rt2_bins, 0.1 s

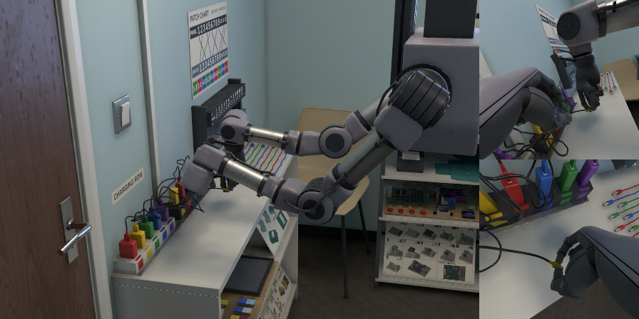R 611 -98 68, -30 47 -83, 53 -64 -56, 1, tips 16 34 108, 22 55 110, 5 45 64, -12 42 58, -28 40 52. L 629 10 149, 6 -65 -76, -54 62 -57, 23, tips 20 -28 124, 22 -66 125, 5 -66 125, -11 -32 67, -26 -32 61. Base. Camera -57 1461 785, 35 -87 -34, -93 -37 -3

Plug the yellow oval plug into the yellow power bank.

0 129 138 131 138 130 138 255 128 128 128 128 128 128 128 128 128 128 128 128 128 128 128 128 128 128 128 128 128 194 128 128 128 128 128 128 128 128 128 128 128 128 128 128 128 128 128 128
